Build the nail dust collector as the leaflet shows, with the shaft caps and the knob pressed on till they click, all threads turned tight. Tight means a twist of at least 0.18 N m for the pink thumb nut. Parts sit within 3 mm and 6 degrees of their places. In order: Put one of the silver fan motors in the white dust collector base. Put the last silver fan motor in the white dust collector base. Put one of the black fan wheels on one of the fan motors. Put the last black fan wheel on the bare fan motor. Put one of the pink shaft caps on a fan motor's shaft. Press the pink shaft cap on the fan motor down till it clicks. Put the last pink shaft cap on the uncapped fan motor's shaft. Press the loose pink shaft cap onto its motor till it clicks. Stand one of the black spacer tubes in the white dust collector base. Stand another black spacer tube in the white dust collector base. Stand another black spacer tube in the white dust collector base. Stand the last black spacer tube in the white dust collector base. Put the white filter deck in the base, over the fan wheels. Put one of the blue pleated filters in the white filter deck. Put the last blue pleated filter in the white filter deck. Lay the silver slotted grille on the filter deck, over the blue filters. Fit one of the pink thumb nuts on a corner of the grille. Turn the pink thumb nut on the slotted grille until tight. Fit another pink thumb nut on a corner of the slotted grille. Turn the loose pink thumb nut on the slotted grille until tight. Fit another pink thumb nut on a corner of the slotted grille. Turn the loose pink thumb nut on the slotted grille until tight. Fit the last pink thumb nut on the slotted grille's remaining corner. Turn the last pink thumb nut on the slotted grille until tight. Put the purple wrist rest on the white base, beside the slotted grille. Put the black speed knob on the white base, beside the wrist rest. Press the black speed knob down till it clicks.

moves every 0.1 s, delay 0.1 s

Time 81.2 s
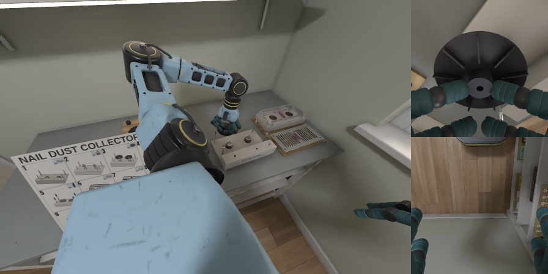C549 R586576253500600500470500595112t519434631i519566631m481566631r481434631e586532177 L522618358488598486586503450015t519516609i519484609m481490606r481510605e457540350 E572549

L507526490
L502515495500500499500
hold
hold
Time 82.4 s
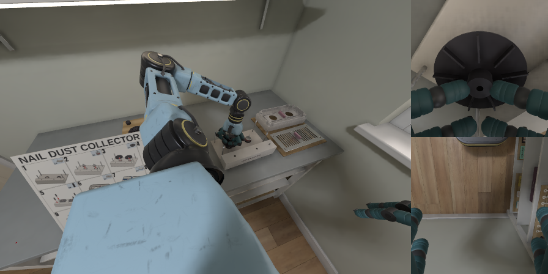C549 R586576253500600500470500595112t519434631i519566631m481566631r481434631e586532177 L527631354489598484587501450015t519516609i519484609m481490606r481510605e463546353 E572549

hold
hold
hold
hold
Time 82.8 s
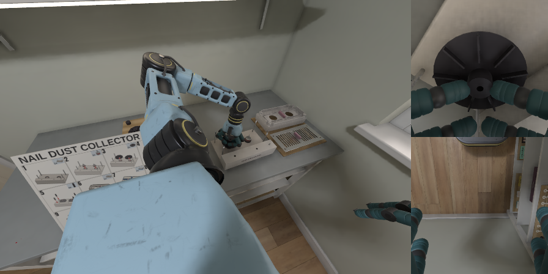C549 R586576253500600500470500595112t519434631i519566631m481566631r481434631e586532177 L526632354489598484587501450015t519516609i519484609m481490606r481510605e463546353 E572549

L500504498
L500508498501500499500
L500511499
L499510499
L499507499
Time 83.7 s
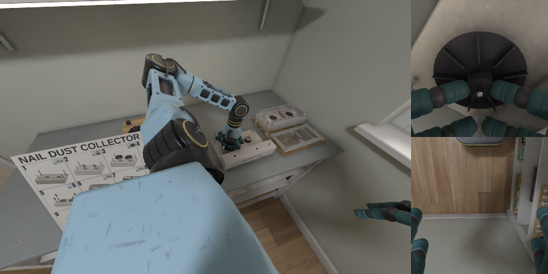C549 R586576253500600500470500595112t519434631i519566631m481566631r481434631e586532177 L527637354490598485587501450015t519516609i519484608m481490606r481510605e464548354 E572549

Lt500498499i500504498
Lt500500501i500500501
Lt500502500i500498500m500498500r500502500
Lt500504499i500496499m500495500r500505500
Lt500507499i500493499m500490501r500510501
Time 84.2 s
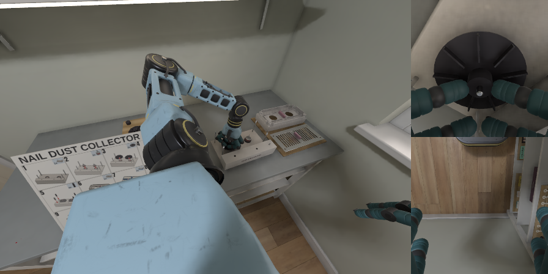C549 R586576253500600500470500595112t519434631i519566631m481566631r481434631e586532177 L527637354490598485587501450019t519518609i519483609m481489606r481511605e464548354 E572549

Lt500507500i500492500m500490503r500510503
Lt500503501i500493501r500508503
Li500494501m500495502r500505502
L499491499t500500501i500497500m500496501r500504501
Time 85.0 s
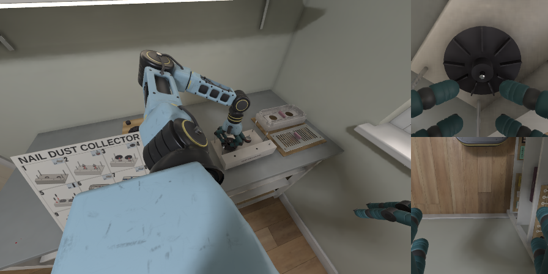C549 R586576253500600500470500595112t519434631i519566631m481566631r481434631e586532177 L526629355490598485587501450032t519524609i519476609m481477609r481523609e462545353 E572549

L459461527500503500500e472475481
L450470535499505500500
L445480540499507501500
L442488542499508501500
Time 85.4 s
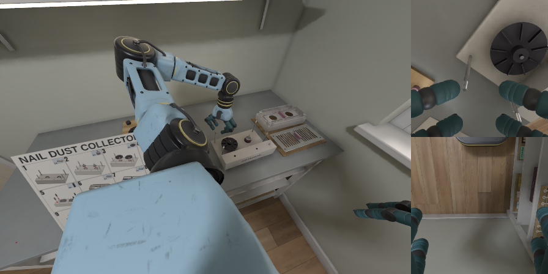C549 R586576253500600500470500595112t519434631i519566631m481566631r481434631e586532177 L513617364490598485585500447031t519524609i519476609m481477609r481523609e453536347 E572549

L441494542500508501500
L440499542500508501500
L439503540500507501500
L438507538500507501500
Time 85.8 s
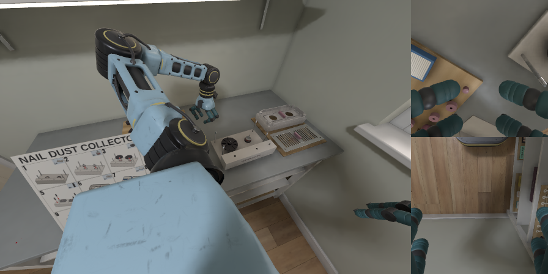C549 R586576253500600500470500595112t519434631i519566631m481566631r481434631e586532177 L494615379489598485580500440031t519524609i519476609m481477609r481523609e447531341 E572549

L436510535500508501500
L434512530501508501500
L432513524501508501500
L431514517501508501500
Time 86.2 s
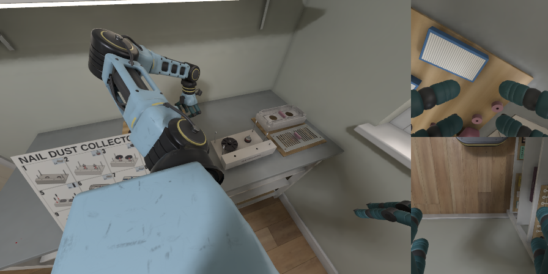C549 R586576253500600500470500595112t519434631i519566631m481566631r481434631e586532176 L473619390487598485574499433031t519524609i519476609m481477609r481523609e444531339 E572549

L429515510501508501500
L428515505501508501500
L427514499500508501500
L428513494500508501500e484509488
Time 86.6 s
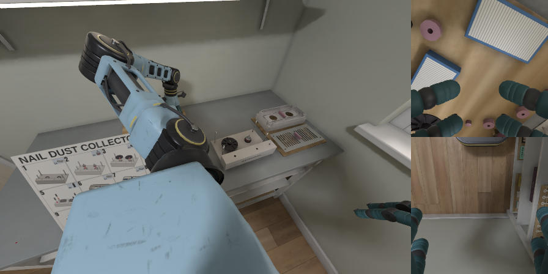C549 R586576253500600500470500595112t519434631i519566631m481566631r481434631e586532176 L447625394486598487567500426031t519524609i519476609m481477609r481523609e440533336 E572549

L428513491500508501500
L428513488500507501500
L429513486500507501500
L429513484500507501500
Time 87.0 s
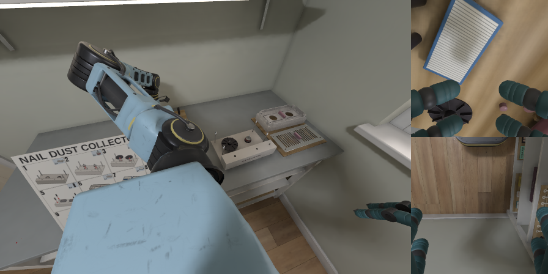C549 R586576253500600500470500595112t519434631i519566631m481566631r481434631e587532177 L423629391485598487561499421031t519524609i519476609m481477609r481523609e435537332 E572549

L431514483500508501500
L437515483500507501500
L450515486500506501500
L466512490501504501500
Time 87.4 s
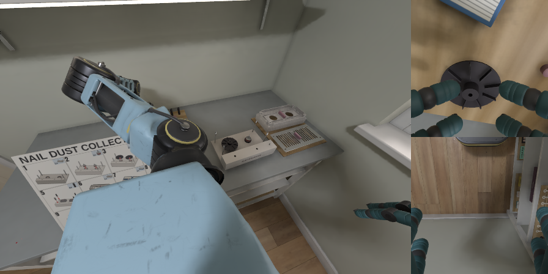C549 R586576253500600500470500595112t519434631i519566631m481566631r481434631e587532177 L404634387484598488555499416031t519524609i519476609m481477609r481523609e431541329 E572549

L482507495
L492503497
hold
hold
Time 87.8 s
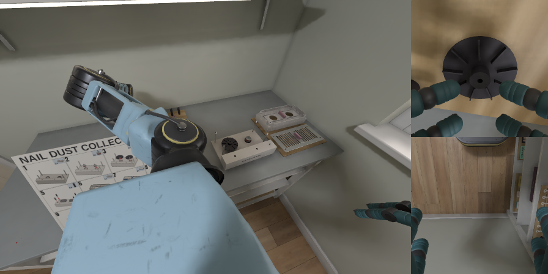C549 R586576253500600500470500595112t519434631i519566631m481566631r481434631e587532177 L398636385483598489552500415031t519524609i519476609m481477609r481523609e430546328 E572549

hold
L497505497500497500500
L494512494500495500500
L494516494500495500500
L496515496
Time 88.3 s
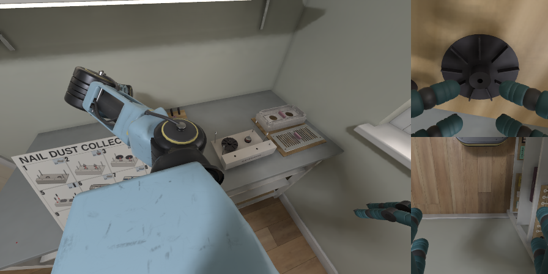C549 R586576253500600500470500595112t519434631i519566631m481566631r481434631e587532177 L397638385483598489555500416031t519524609i519476609m481477609r481523609e430547328 E572549

L498510498
L500505499
hold
Lt500494500i500506500m500505500r500494500
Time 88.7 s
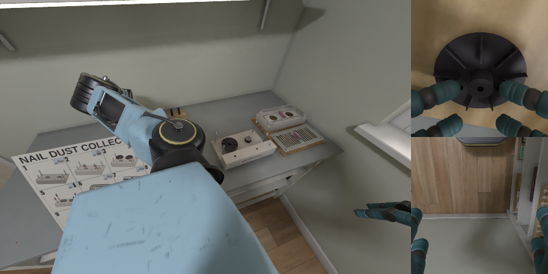C549 R586576253500600500470500595112t519434631i519566631m481566631r481434631e587532177 L396642384483598488557500418031t519524609i519476609m481477609r481523609e430550328 E572549

Lt500496500i500503500m500502500r500498500
Lt500498499i500504498m500504498r500496498
Lt500498499i500504498m500505498r500496498
Lm500504499
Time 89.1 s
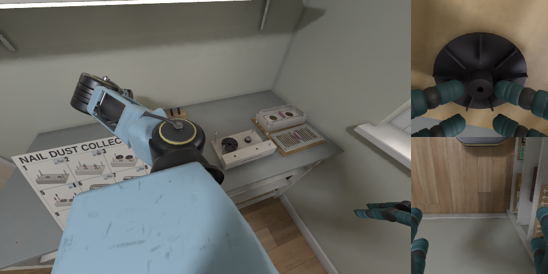C549 R586576253500600500470500595112t519434631i519566631m481566631r481434631e587532177 L396642384483598488557500418024t519520608i519480608m481480608r481520608e430550329 E572549

hold
Lt500496501i500503502m500503502r500497502
Li500503502m500503502r500497502
Lt500501501i500498502m500503502r500497502
Lt500500499i500501500m500500499r500500499
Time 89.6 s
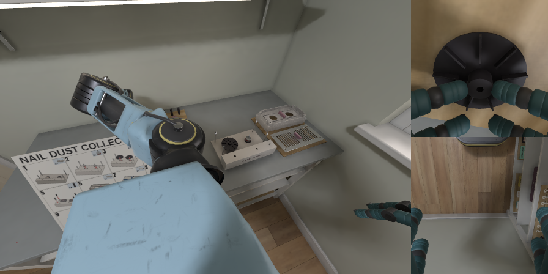C549 R586576253500600500470500595112t519434631i519566631m481566631r481434631e587532177 L396642384483598488557500418017t519517609i519483609m481484608r481516609e430550329 E572549

Lt500498498i500504497m500502498r500498498
Lt500496498i500507496m500504497r500496497
L500498499t500496498m500504497r500496497
L500488499t500496498i500506497m500504498r500496498
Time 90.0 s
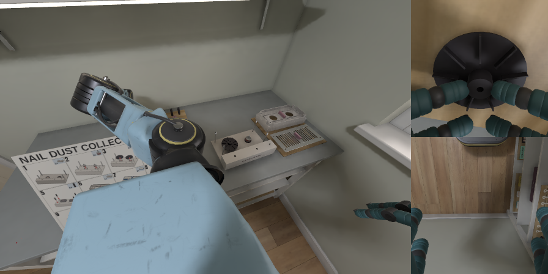C549 R586576253500600500470500595112t519434631i519566631m481566631r481434631e587532177 L396642384483598488557500418016t519517608i519484608m481487607r481513607e430550328 E572549

L503478499t500495498i500506497
L514475501
L529477505
L545481508
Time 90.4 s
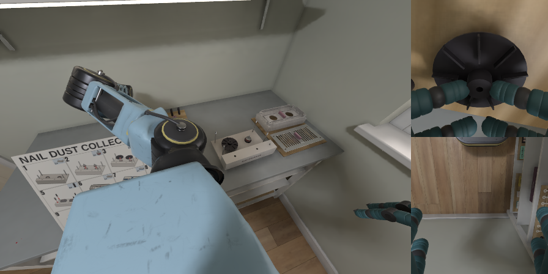C549 R586576253500600500470500595112t519434631i519566631m481566631r481434631e587532177 L400635385483598489557501418015t519516608i519484609m481490605r481510606e430544327 E572549

L557482509500502500500
L563483509500503500500
L566484508500504499500
L567485506499504499500
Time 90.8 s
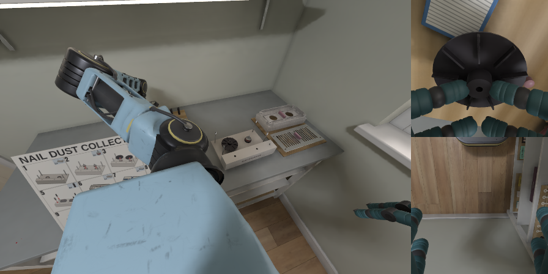C549 R586576253500600500470500595112t519434631i519566631m481566631r481434631e587532177 L416630388482598489555501416015t519515608i519484609m481490605r481510606e432537328 E572549

L568485504499503499500
L568486503499503499500
L568486501500504499500
L568487498500504499500
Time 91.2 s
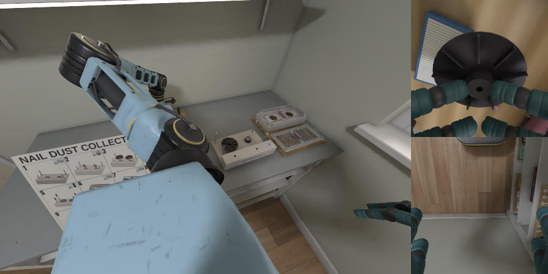C549 R586576253500600500470500595112t519434631i519566631m481566631r481434631e587532177 L439626390481598489551501414015t519515608i519484609m481490605r481510606e436532331 E572549

L568488496500504499500
L568489494500504499500
L567490492500504499500
L567491490500503499500
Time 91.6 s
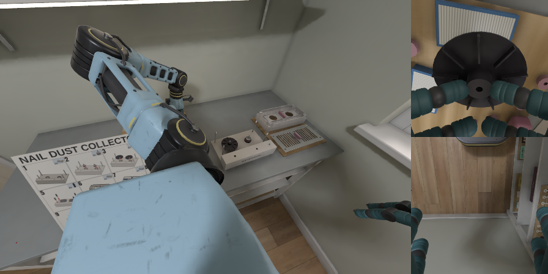C549 R586576253500600500470500595112t519434631i519566631m481566631r481434631e586532177 L461622389481598491547501412015t519515608i519484609m481490605r481510606e440529335 E572549

L567492488500503499500
L566493486500504499500
L566494484500504499500
L567496482500504499500
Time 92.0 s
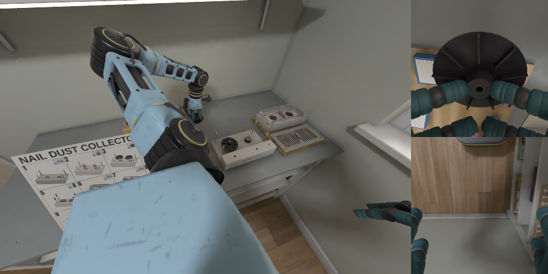C549 R586576253500600500470500595112t519434631i519566631m481566631r481434631e586532177 L486619384481598492543500410015t519515608i519484609m481490605r481510606e447531341 E572549

L566497481500504500500
L566499480500504499500
L565501480500503499500
L565503479500503499500
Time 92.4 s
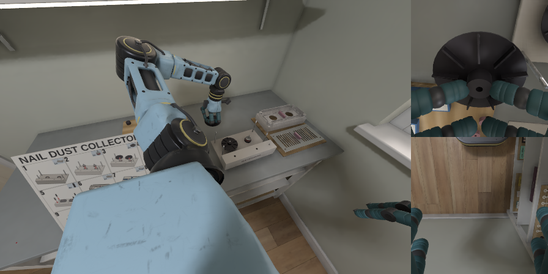C549 R586576253500600500470500595112t519434631i519566631m481566631r481434631e586532177 L506619379481598492539500408015t519515608i519484609m481490605r481510606e453536347 E572549

L565504479500504499500
L565506480500504499500
L565508480
L564510481500502499500
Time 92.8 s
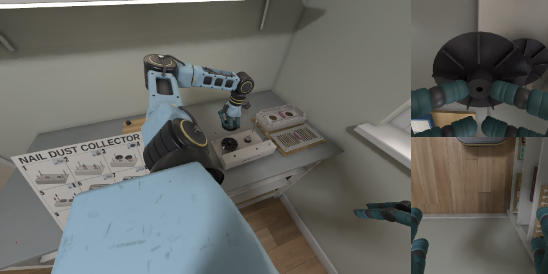C549 R586576253500600500470500595112t519434631i519566631m481566631r481434631e586532177 L527621373481598493535500406015t519515608i519484609m481490605r481510606e465547354 E572549

L561512482
L551515484
L537515488
L521511493
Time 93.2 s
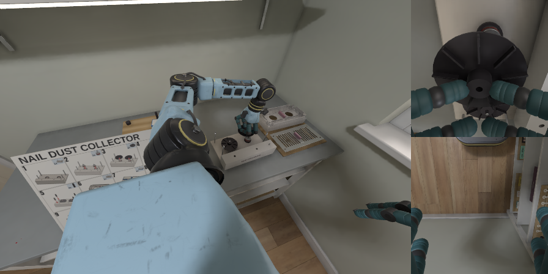C549 R586576253500600500470500595112t519434631i519566631m481566631r481434631e586532177 L547625367481598492534499406015t519515608i519484609m481490605r481510606e481562356 E572549

hold
hold
L500500499
L500500499501500500500
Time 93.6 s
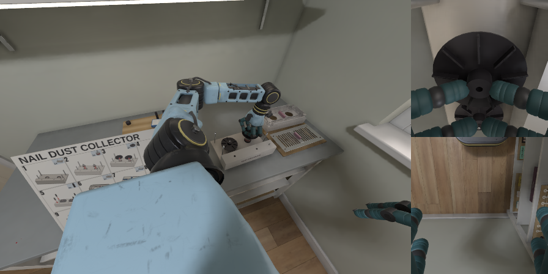C549 R586576253500600500470500595112t519434631i519566631m481566631r481434631e586532177 L550627366481598493534500406015t519515608i519484609m481490605r481510606e486565356 E572549

hold
hold
hold
L498502498500500502500
L498505498500500503500
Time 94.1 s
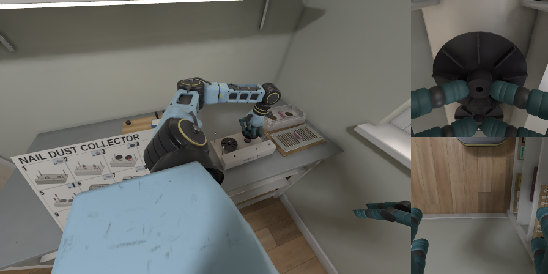C549 R586576253500600500470500595112t519434631i519566631m481566631r481434631e586532177 L551627366481598493534500406015t519515608i519484609m481490605r481510606e486566356 E572549

L498507498500500503500
L499508499
L499509499
L499509499
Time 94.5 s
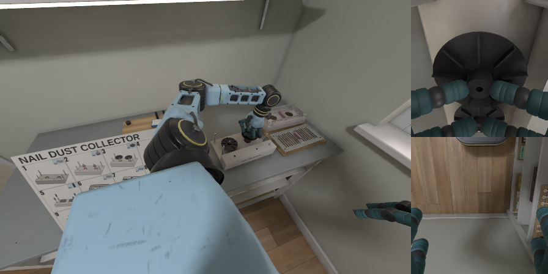C549 R586576253500600500470500595112t519434631i519566631m481566631r481434631e586532177 L550630366478597493534501406015t519515608i519484609m481490605r481510606e487567356 E572549

hold
hold
hold
hold
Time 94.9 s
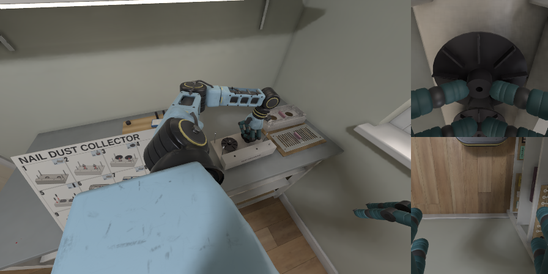C549 R586576253500600500470500595112t519434631i519566631m481566631r481434631e586532177 L550632366478597493534501406015t519515608i519484609m481490605r481510606e488568355 E572549

L500504499
L499509498501500501500
L499512498
L499511499
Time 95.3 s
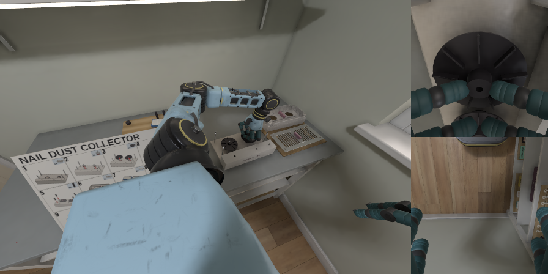C549 R586576253500600500470500595112t519434631i519566631m481566631r481434631e586532177 L550634366477597494534502406015t519515608i519484609m481490605r481510606e488568355 E572549

hold
hold
hold
hold
Lt500497499i500506497
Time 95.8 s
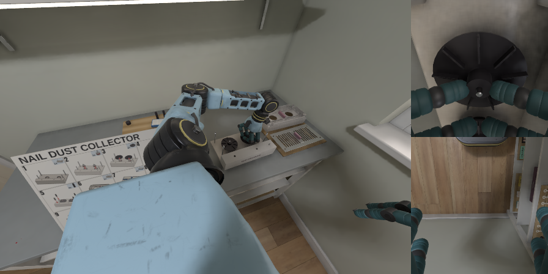C549 R586576253500600500470500595112t519434631i519566631m481566631r481434631e586532177 L550636366477597494534502406015t519515608i519484609m481490605r481510606e488569355 E572549

Lt500499500i500502499
Lt500501500i500499500m500499500r500501500
Lt500503500i500497500m500497500r500503500
Lt500505499i500495499m500494500r500506500
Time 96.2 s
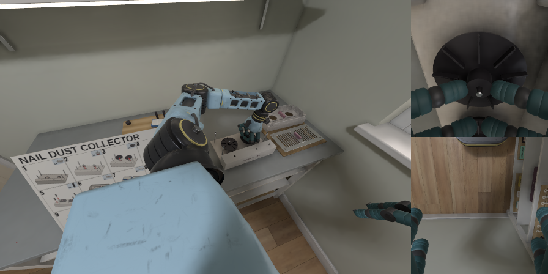C549 R586576253500600500470500595112t519434631i519566631m481566631r481434631e586532177 L550636366477597494534502406018t519517609i519483609m481490605r481510606e488569355 E572549

Lt500507500i500493500m500490502r500510502
Lt500504500i500496500m500490503r500510503
hold
hold
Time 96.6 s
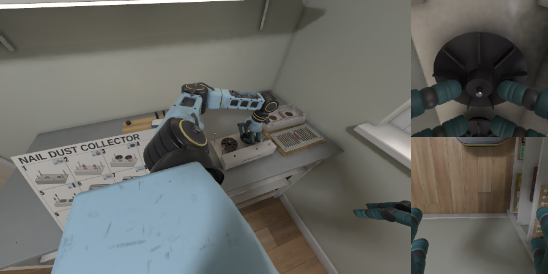C549 R586576253500600500470500595112t519434631i519566631m481566631r481434631e586532177 L550636366477597494534502406029t519523609i519477609m481481607r481519607e488569355 E572549

Lm500498501r500502501
hold
Lm500499501
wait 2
L498488499
L495476499
L482470500500497500500
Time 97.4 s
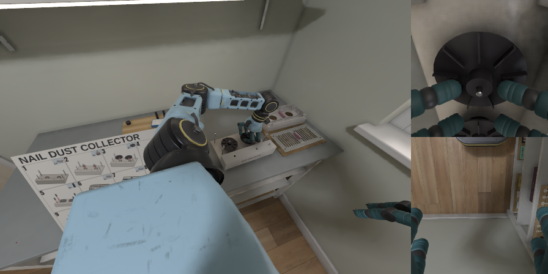C549 R586576253500600500470500595112t519434631i519566631m481566631r481434631e586532177 L550636366477597494534502406029t519522609i519477609m481478609r481522609e488569355 E572549

L466470501499493500500t500497501i500504500m500503500r500497501
L450473502499487501500t500499500i500503499m500503499r500498499
L440474502499481501500t500497500i500503500m500503500r500497500
L435476502498477501500t500498499i500503499m500503499r500497499
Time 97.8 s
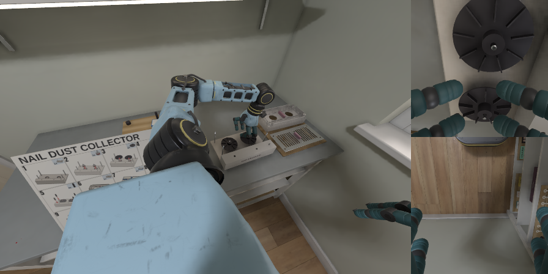C549 R585576253500600500470500595112t519434631i519566631m481566631r481434631e586532177 L541627367478597492540502408025t519521609i519479609m481479609r481520609e479561356 E572549

L432478502498475501500t500500501i500500501m500501500r500500501e448448485
L430481501498475502500t500498499i500503498m500503498r500497498
L429486500498475501500t500500501i500500501m500500501r500501501
L428494497497475501500t500499500
